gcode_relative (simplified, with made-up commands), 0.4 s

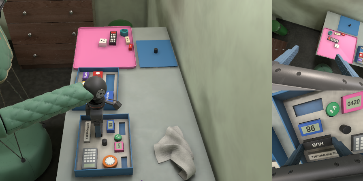R 638 -578 43, 0 0 -100, -7 -100 0, 83. L 584 384 479, 43 0 -90, 0 -100 0, 110. Base. Camera 659 -1447 966, 12 75 -65, 99 -14 2

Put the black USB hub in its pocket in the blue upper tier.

T1 G91 G1 X0.2 Y0.0 Z-6.5 A0.0 B0.0 C0.0 S72.9
